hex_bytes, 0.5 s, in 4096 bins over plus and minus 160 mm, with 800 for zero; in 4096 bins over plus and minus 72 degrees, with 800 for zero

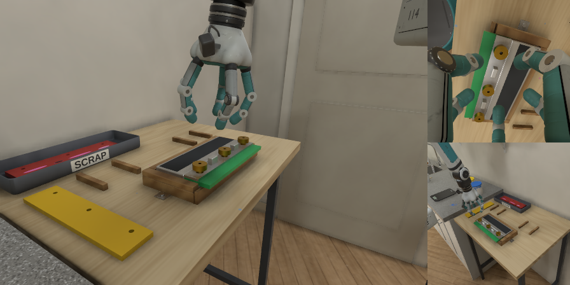R -2 99 458, -13 99 5, -37 -10 92, 70, tips 0 -43 147, 40 -13 147, 25 35 147, -25 35 146, -41 -13 147. Base. Camera 258, 1 32 95, 100 -3 0

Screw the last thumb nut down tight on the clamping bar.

6C28065437658453AB8ED800800800800800800800800800800800800800800800800800800
